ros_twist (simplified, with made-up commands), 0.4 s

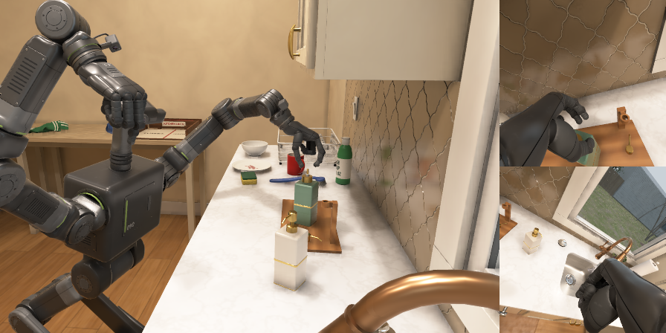R 373 -339 399, 0 0 -100, 100 0 0, 0, tips 21 44 81, 17 48 125, 6 43 74, -10 41 66, -22 39 60. L 606 204 227, 19 -29 -94, -88 -47 -3, 33, tips 15 -23 124, 23 -70 125, 6 -70 125, -10 -40 66, -21 -39 59. Base. Camera 812 -887 546, -33 90 -29, 94 35 0

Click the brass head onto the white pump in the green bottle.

right_twist: {linear: {x: 0.000, y: -0.002, z: -0.001}, angular: {x: 0.00, y: 0.00, z: 0.00}}
right_gripper: {position: 0.000}
right_thumb: {thumb_x: 0.000, thumb_y: 0.000, thumb_z: 0.000}
right_index: {index_x: 0.000, index_y: 0.000, index_z: 0.000}
right_middle: {middle_x: 0.000, middle_y: 0.000, middle_z: 0.000}
right_ring: {ring_x: 0.000, ring_y: 0.000, ring_z: 0.000}
right_little: {little_x: 0.000, little_y: 0.000, little_z: 0.000}
left_twist: {linear: {x: 0.028, y: -0.148, z: -0.067}, angular: {x: -0.23, y: -0.27, z: 1.33}}
left_gripper: {position: 0.033}
left_thumb: {thumb_x: 0.000, thumb_y: 0.000, thumb_z: 0.000}
left_index: {index_x: 0.000, index_y: 0.000, index_z: 0.000}
left_middle: {middle_x: 0.000, middle_y: 0.000, middle_z: 0.000}
left_ring: {ring_x: 0.000, ring_y: 0.000, ring_z: 0.000}
left_little: {little_x: 0.000, little_y: 0.000, little_z: 0.000}
cmd_vel: {linear: {x: 0.000, y: 0.000}, angular: {z: 0.000}}
